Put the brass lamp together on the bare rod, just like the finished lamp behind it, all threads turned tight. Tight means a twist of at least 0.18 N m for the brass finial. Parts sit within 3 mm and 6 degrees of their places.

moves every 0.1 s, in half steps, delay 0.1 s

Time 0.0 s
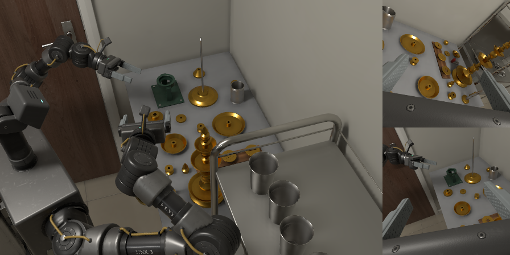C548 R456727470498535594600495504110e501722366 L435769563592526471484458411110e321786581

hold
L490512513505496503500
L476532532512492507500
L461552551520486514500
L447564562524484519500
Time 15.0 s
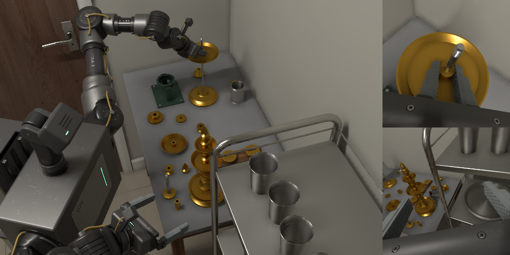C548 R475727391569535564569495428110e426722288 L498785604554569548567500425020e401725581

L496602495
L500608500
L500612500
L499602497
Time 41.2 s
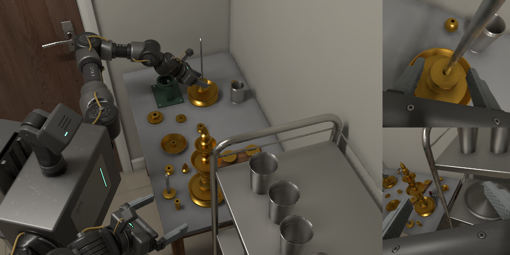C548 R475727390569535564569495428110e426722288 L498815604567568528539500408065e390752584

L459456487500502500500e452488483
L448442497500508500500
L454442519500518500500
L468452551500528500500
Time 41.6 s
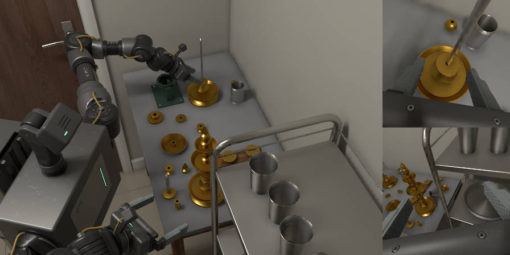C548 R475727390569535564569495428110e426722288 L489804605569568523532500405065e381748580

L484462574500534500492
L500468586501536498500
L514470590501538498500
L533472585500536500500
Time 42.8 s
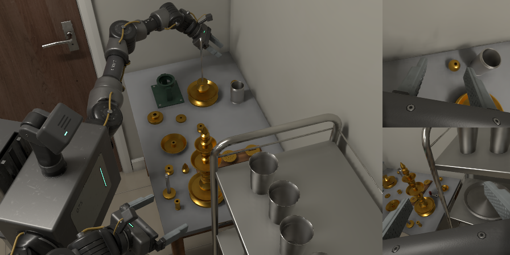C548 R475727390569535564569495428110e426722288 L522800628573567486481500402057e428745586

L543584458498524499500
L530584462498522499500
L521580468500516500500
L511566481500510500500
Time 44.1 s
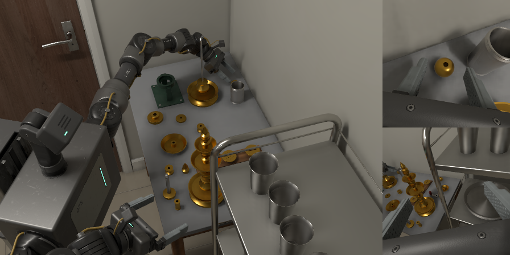C548 R475727390569535564569495428110e426722288 L530825618570567474465500406057e440757585

L522540490
L521536492501498498500
L515530495
L510520494
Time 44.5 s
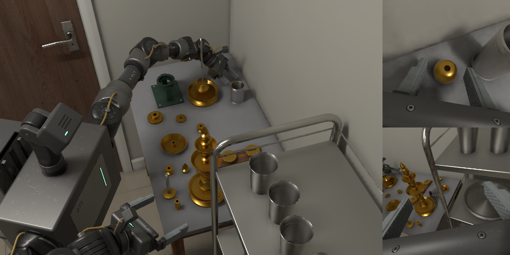C548 R475727390569535564569495428110e426722288 L534833617570566474465500406057e445761583

L505512496500500500500
hold
hold
L500498500500500500460
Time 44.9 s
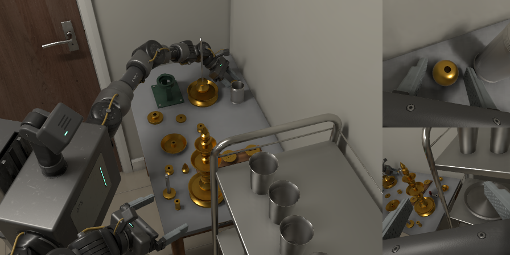C548 R475727390569535564569495428110e426722288 L534834616570566474465500406057e447762582

L500498500500500500460
L500498500500500500460
L500500500500500500460
L500500500500500500465
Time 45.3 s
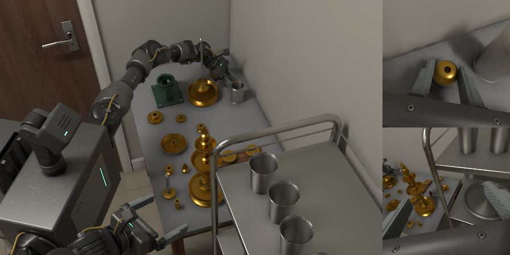C548 R475727390569535564569495428110e426722288 L534834616570566474465500406034e446762582

hold
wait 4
L501476503
L498450503
L489420507500498500500
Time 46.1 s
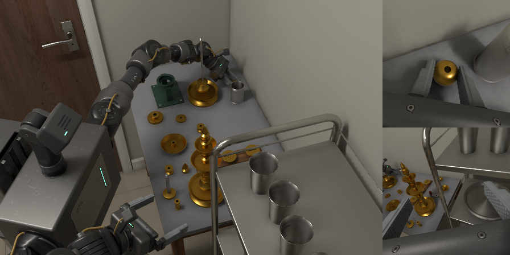C548 R475727390569535564569495428110e426722288 L535831617570566474465500406034e444760583

L474402513500498500500
L461394523500496500500
L450396529500496500500
L446398533500494500500
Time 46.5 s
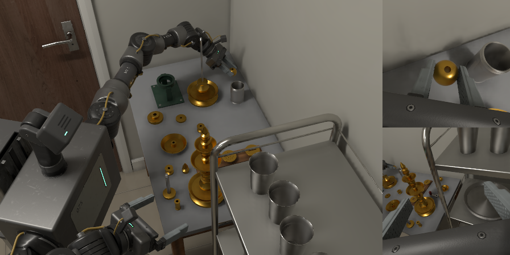C548 R475727390569535564569495428110e426722288 L529813620571566476468501405034e438753585

L447398531498494499500
L449396528498492499500
L451392524500492500500
L457392518500492500500
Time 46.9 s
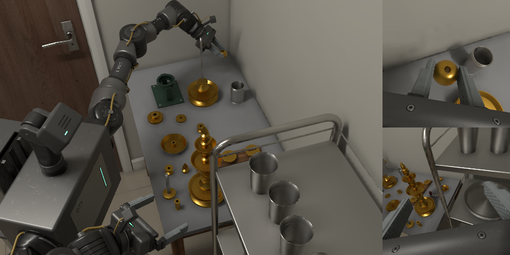C548 R475727390569535564569495428110e426722288 L518790627572566480473500404034e431741585

L461388512500492500500
L467388504500490500500
L473384495500490500500e471440485
L475386483498490499500
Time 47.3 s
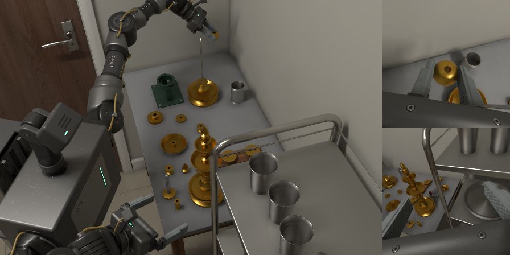C548 R475727390569535564569495428110e426722288 L511771629573567484478500402034e424728583

L478388471498490499500
L476398454500490500500
L470412436500492500500
L466444417500494500500
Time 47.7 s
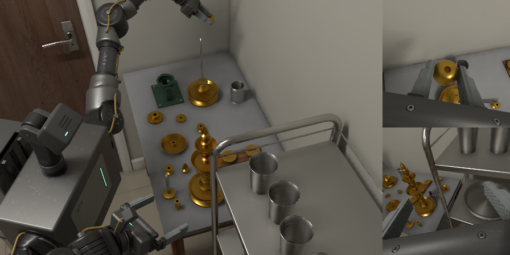C548 R475727390569535564569495428110e426722288 L506748620574567490486500401034e414719580

L463478406498494499500
L468510416
L477528440
L487538467
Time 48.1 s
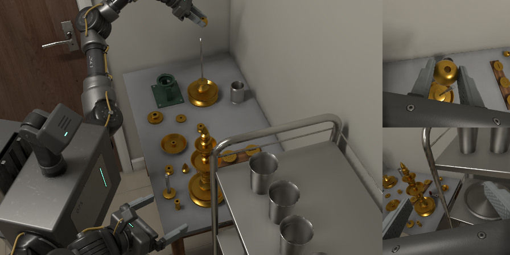C548 R475727390569535564569495428110e426722288 L499747605575566492489500401034e399727581

L496538484
L499526495500500500500
hold
hold
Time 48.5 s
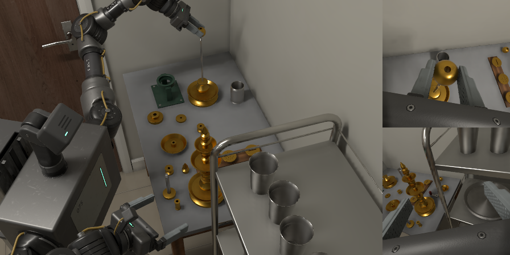C548 R475727390569535564569495428110e426722288 L499753603574566491489500401034e396732582

hold
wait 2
L498500499
hold
L498502499
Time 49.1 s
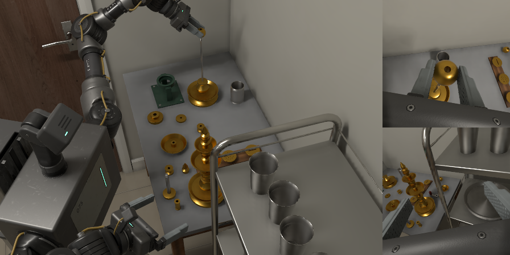C548 R475727390569535564569495428110e426722288 L499753603574566491489500401034e396732582

L497506501
L498510499
L498510499
L500508500
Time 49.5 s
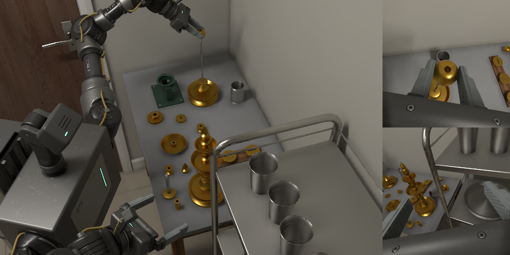C548 R475727390569535564569495428110e426722288 L499754603574566492489500401034e396733583

L500508500
L498506499
hold
hold
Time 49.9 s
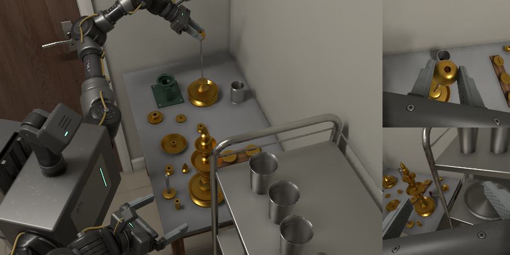C548 R475727390569535564569495428110e426722288 L499756603574566492489500401034e395734583

hold
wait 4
L499530497
L499564497
L500596500
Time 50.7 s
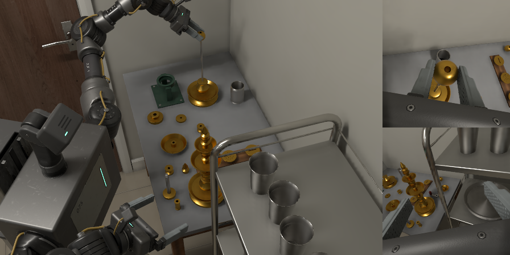C548 R475727390569535564569495428110e426722288 L499762602575566492489500401034e394738583

L500608500
L498616499e480562502
L498614499e486562501
L498614499e489558498
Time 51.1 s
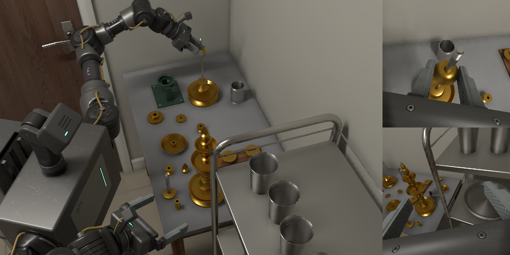C548 R475727390569535564569495428110e426722288 L499785603575566492489500401034e390750584

L498608499e490550497
L498598499e494544499
L498580499
L498558499
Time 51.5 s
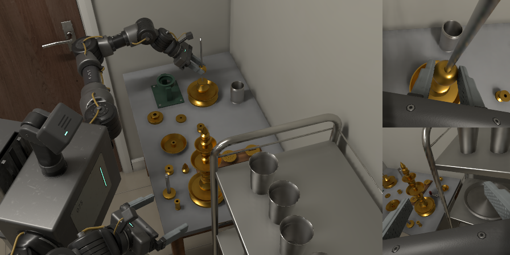C548 R475727390569535564569495428110e426722288 L499803603575566491489500401034e389759584

L498542499500500500521
L498522499
hold
hold
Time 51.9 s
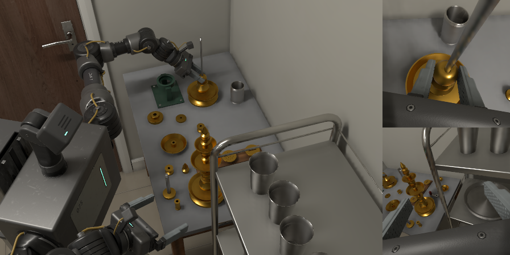C548 R475727390569535564569495428110e426722288 L499810602575566491489500401047e389761583

hold
L500500500
hold
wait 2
L477478500
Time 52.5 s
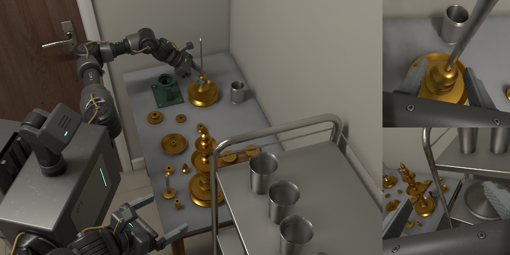C548 R475727390569535564569495428110e426722288 L498810602575566491489500401055e389761583

L454456499
L442444484
L450446463502502501500
L475458432501504503500e466492487
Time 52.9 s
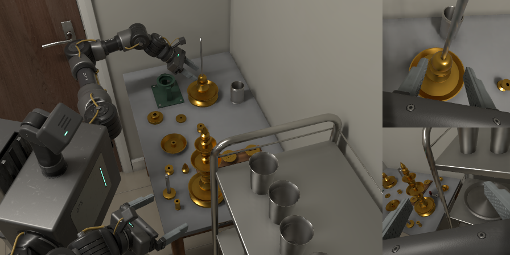C548 R475727390569535564569495428110e426722288 L488800598574566492488501401055e380757580

L503474409500506504500
L534492404
L555506407500504504500
L575518421501504503500
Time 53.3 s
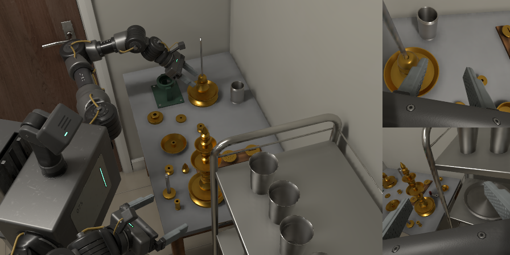C548 R475727390569535564569495428110e426722288 L493798581572568490486500401055e382756581

L586526430500504504500
L591528437e599506529
L589526439501502503500e602506523
L580522443501500503500e599502517
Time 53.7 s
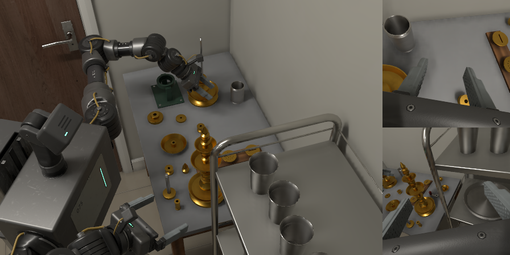C548 R475727390569535564569495428110e426722288 L510803568571570488484500401055e401757586

L569518446e589496511
L555510454501500503500e575496507
L540508463501500503500
L522504478
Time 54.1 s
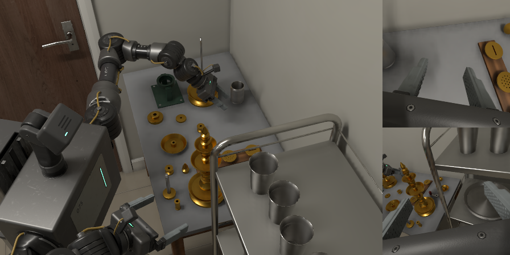C548 R475727390569535564569495428110e426722288 L522806558569572489484500401055e416756588

hold
hold
hold
R500498500 L500496500
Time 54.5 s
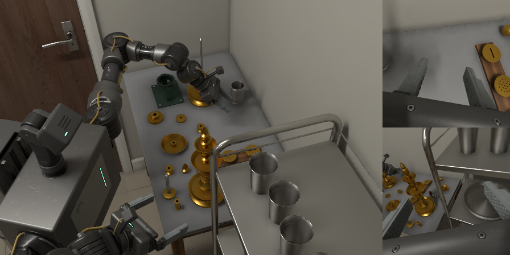C548 R475727390569535564569495428110e426722288 L523806557569572489484500401055e418756588

R500492500e500490500 L500490500e500492500
R500480500e500480500 L500480500e500480500
R500468500e500468500 L498468499e500468500
R498458499e500460500 L498458499e500460500
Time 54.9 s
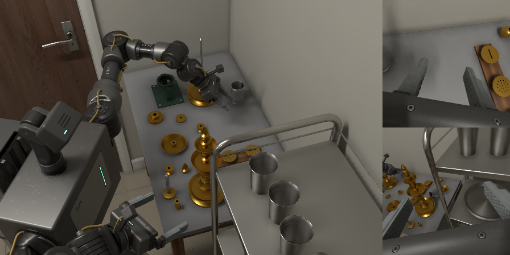C548 R475723390569535564569495428110e426719288 L523803557569572489484500401055e418753588

R500450500e500452500 L500448500e500454500
R500442500e499448502 L500442500e500452500
R500448500e499452502 L500448500e500454500
R498456499e500456500 L500456500e500456500
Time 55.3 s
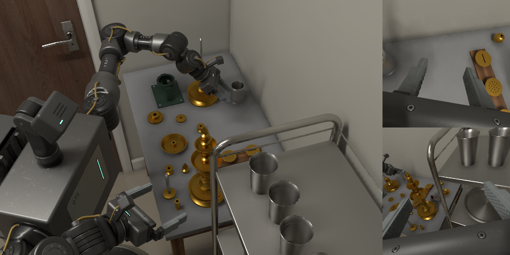C548 R475712390569535564569495428110e426709289 L523792557569571489484500401055e418743588

R500456500e500456500 L500456500e500456500
R500456500e500456500 L500456500e500456500
R500460500e500458500 L500460500e500458500
R498458499e500458500 L500458500e500456500
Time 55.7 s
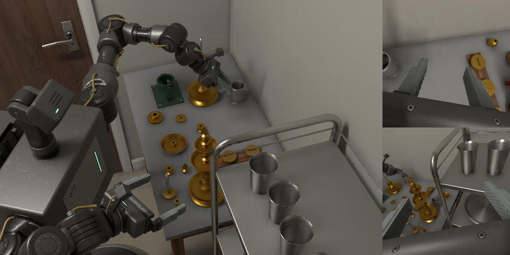C548 R475704390569535564569495428110e426700289 L523784557569572489484500401055e418735588

R500458500e500458500 L500456500e500456500
R500458500e502458501 L498458499e500458500
R500456500e502456501 L500456500e500458500
R500454500e500454500 L500454500e500454500
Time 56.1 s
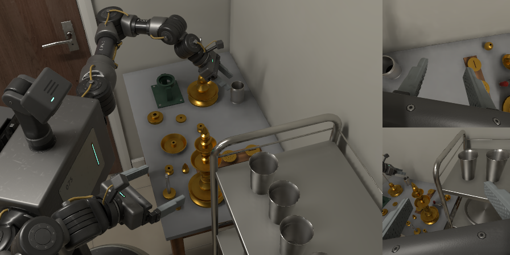C548 R475695390569535564569495428110e426692289 L523775557569572489484500401055e418726588

R500454500e500454500 L500454500e500454500
R500456500e500454500 L500456500e500454500
R498452499e500454500 L500452500e500454500
R498454499e500454500 L500454500e500454500
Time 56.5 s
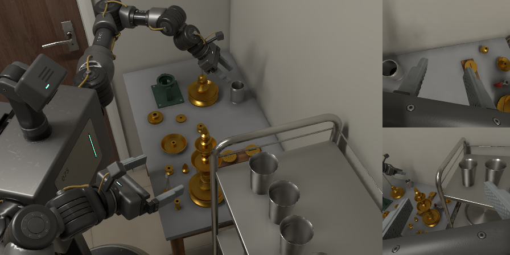C548 R475686390569535564569495428110e426682289 L523765557569571489484500401055e418717588

R500454500e500454500 L498454499e500454500
R500456500e500454500 L500456500e500454500
R500454500e500454500 L500454500e500452500
R500456500e500456500 L500454500e500454500
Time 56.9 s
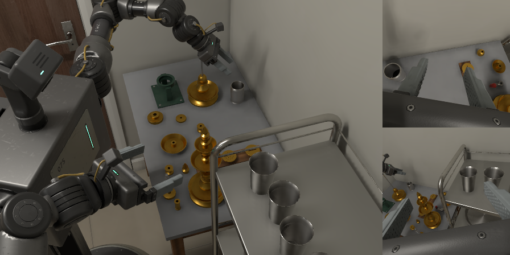C548 R475676390569535564569495428110e426673289 L523755557569572489484500401055e418708588

R500462500e501460498 L500460500e500456500
R500472500e501466498 L500472500e500462500
R500484500e501478498 L500484500e500476500
hold
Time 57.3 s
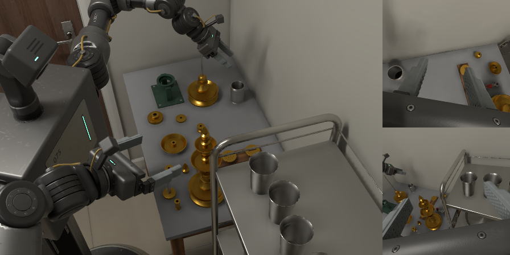C548 R475671390569535564569495428110e426666288 L523750557569572489484500401055e418700588

hold
hold
hold
hold
B500500506
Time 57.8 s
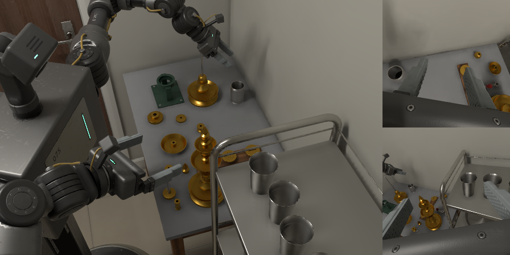C548 R475671390569535564569495428110e426666288 L523750557569572489484500401055e418700588

B500500518
L500500500 B500500532
L498500503 B500500545
B500500556
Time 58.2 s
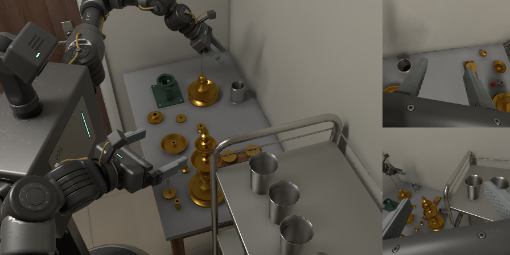C548 R479671400562535571576495436110e438666292 L509750571570572496495500400055e405700590

R500498504 L497500505 B500500565
L496500502 B500500570
L497500501500498500500 B500500574
B500500576
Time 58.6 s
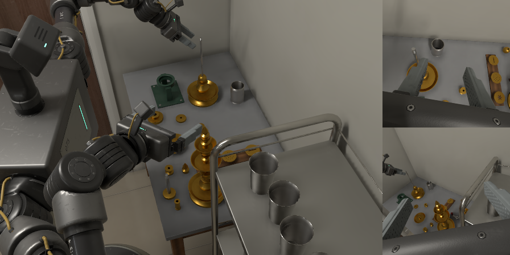C548 R484671422545535582588495454110e467666307 L476750596569572512517500401055e371700591

B500500573
B500500570
B500500564
B500500554
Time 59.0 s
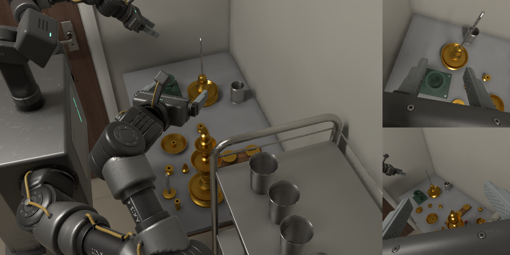C548 R485671440529535589595495470110e492666328 L445751610566572524535500406055e339700585

L501498498 B500500543
L504498498 B500500530
R502500497 B500500518
R502500497
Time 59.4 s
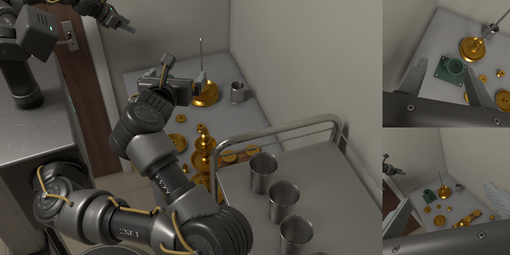C548 R483671451520535591598495480110e502666339 L428750615563571531544500410055e324700580

R502500497 L504500498500502500500
R500500496
hold
hold
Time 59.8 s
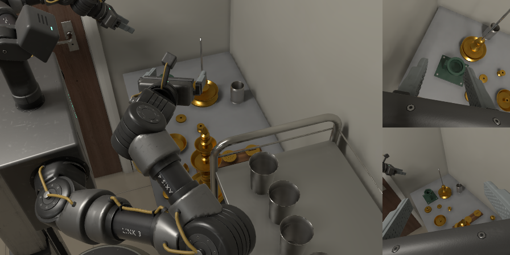C548 R483671450520535591598495480110e502666339 L428750615563571530543500410055e324700580

hold
hold
hold
L516524484500500500511
L531550467
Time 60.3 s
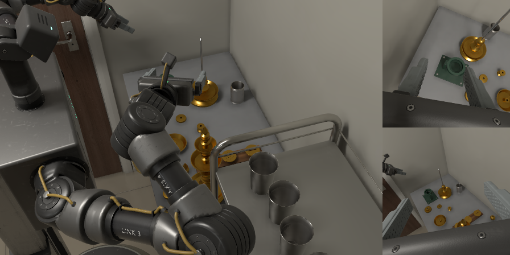C548 R483671450520535591598495480110e501666339 L429752614563571530543500410061e325700580

L544570454501502498500
L548578450
L552582447
L552582443501500498500
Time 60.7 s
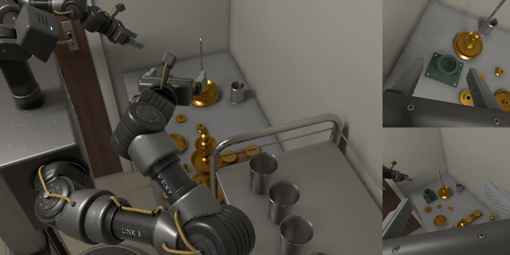C548 R484671450520535591598495480110e501666338 L438767604564571530542500409066e333700585

L551580442
L551580442501498498500
L551582442
L551582442501498498500
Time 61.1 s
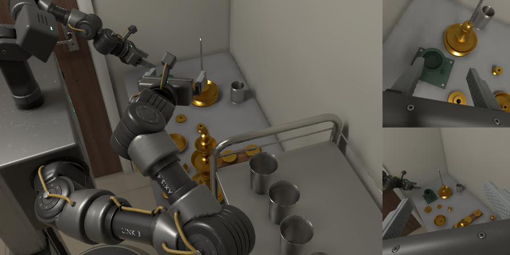C548 R483671450520535591598495480110e501666339 L449783592564570531543500410066e350704592

L550582443501498498500
L549584445501496498500e614546516
L548584447
L549582448501498498500
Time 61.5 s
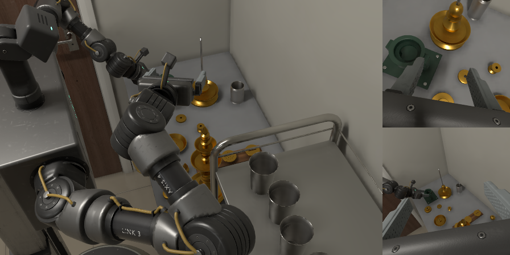C548 R483671450520535591598495480110e501666339 L459800581564569533545500411066e372713595

L547586449501498498500
L545588452
L538584460501498498500
L531578467
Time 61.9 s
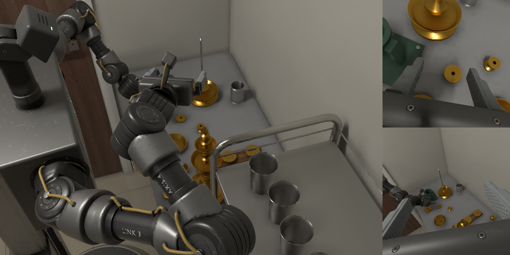C548 R484671450520535591598495480110e501666339 L467818572564569534546500411066e390727591

L520566477e549546476
L514550485
L504528493
hold
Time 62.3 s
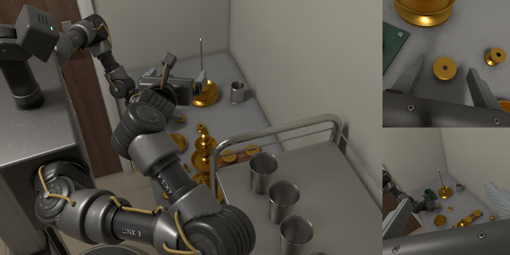C548 R484671450520535591598495480110e501666339 L470828568565568534547500412066e397735587

hold
L500500500
hold
L508508502500498500500
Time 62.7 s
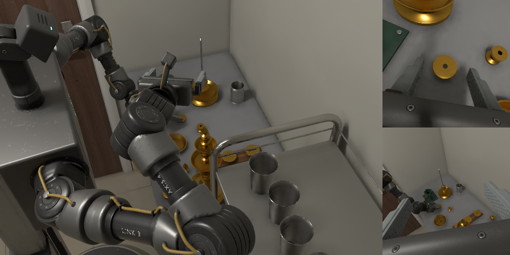C548 R483671450520535591598495480110e501666339 L470828568565568534547500412066e397735587

L517524507499496502500
L522534510
L519532511
L512522507
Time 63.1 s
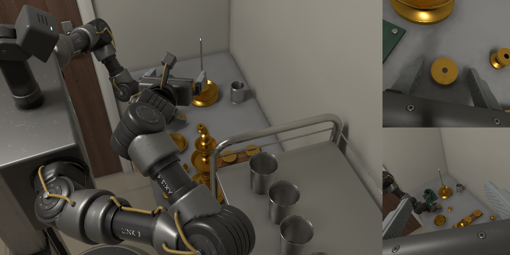C548 R484671450520535591598495480110e501666339 L474834570563569535548500412066e401738584

hold
L502502501
hold
L500500500498500499460
